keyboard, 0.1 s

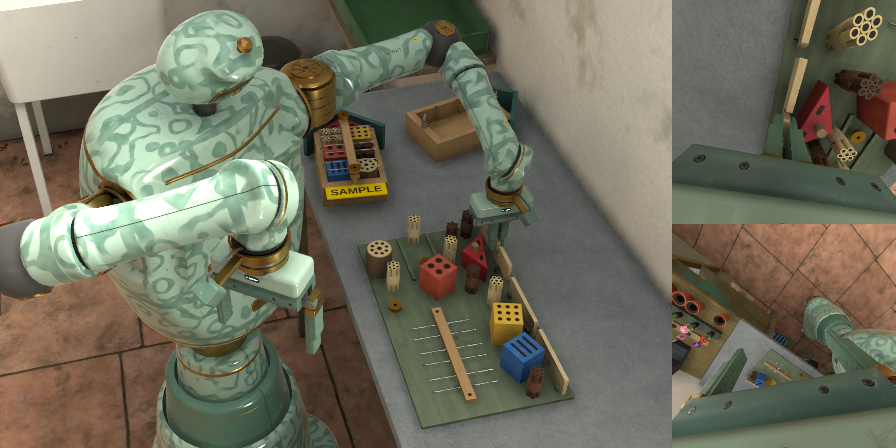R -97 806 711, 0 100 1, -91 -1 41, 110. L 297 1203 1279, 0 100 1, -98 0 -22, 6. Base. Camera 1262, -1 67 74, 100 2 0

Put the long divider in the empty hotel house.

L> r7 x6
